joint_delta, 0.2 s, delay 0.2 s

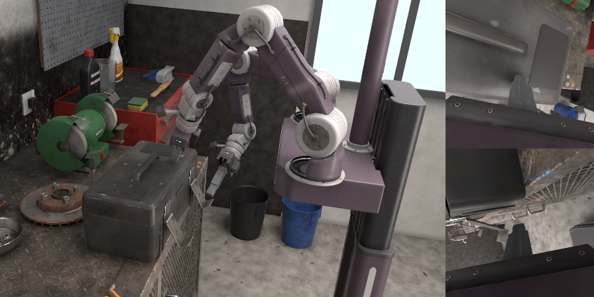R joints 27 76 118 95 53 -118, 360 -108 33, 28 75 -60, -4 -62 -79, 0. L joints -16 33 117 64 16 -44, 461 1 195, 29 -35 -89, -7 -94 34, 0. Torso joints 788. Camera 148 1261 797, 12 -91 -40, -98 -16 7

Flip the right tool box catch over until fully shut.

R461523482541510495501 L497516493506497495500 T499
